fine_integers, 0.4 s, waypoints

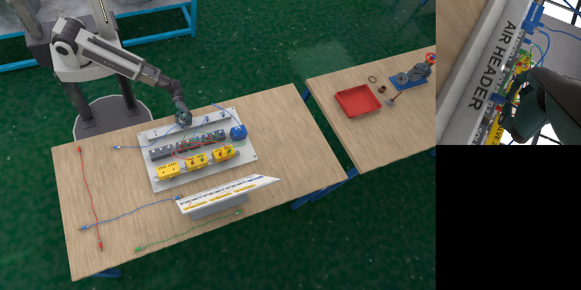R 503 401 877, 73 -59 -35, 64 76 5, 0, tips 19 38 104, 22 55 103, 7 32 71, -8 29 65, -17 31 58. Base. Camera 1256 192 2276, -37 23 -90, 36 93 9
50290,40122,87726,6990,18199,-4213,0,1864,3755,10434,2216,5533,10294,675,3219,7118,-769,2890,6521,-1743,3063,5799,0,0,0

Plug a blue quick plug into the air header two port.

50268,40161,87742,6991,18226,-4207,559,1730,3014,10412,1806,6594,10486,582,3643,8653,-869,3090,7721,-1789,3193,6725,1,-7,1
